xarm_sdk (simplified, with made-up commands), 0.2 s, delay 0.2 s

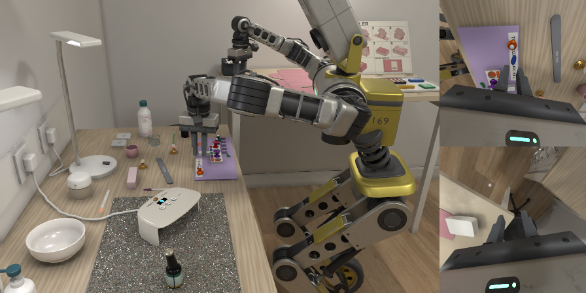R 386 -376 918, 0 0 -100, 50 87 0, 35. L 456 129 810, 0 0 -100, 100 -7 0, 16. Base. Camera 240 1172 1314, 13 -90 -42, -99 -15 0
right.set_servo_cartesian([385.7, -376.2, 918.4, 179.8, 0.0, 149.9])
right.set_gripper_position(270)
left.set_servo_cartesian([456.5, 128.7, 809.9, 179.8, 0.2, 86.1])
left.set_gripper_position(127)
base.move(0.0, 0.0, 0.0)

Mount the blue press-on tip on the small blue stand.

right.set_servo_cartesian([385.8, -376.2, 918.4, 179.8, 0.1, 149.9])
left.set_servo_cartesian([457.0, 130.9, 773.1, 179.8, 0.2, 84.9])
left.set_gripper_position(146)
